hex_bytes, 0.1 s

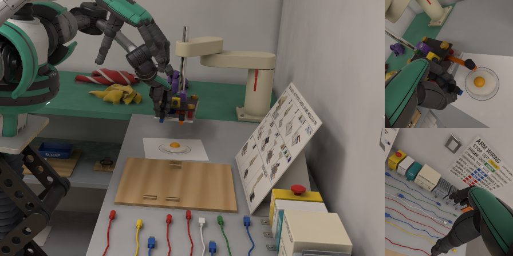R -94 257 1175, 0 100 0, 100 0 -7, 96, tips 15 -12 123, 21 106 124, 4 106 125, -13 107 122, -28 104 102. L -58 592 1979, 0 100 1, -57 0 -82, 3, tips 15 -36 125, 24 -61 126, 6 -47 122, -10 -44 55, -22 -42 50. Base. Camera 713, 2 31 95, 100 -8 0

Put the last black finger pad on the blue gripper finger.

8008008008008008000008008008008008008008008008008008008008008008008088088108397DA7FFFFF7FC7E77F380080080080080D7FC800800800800800800800800800
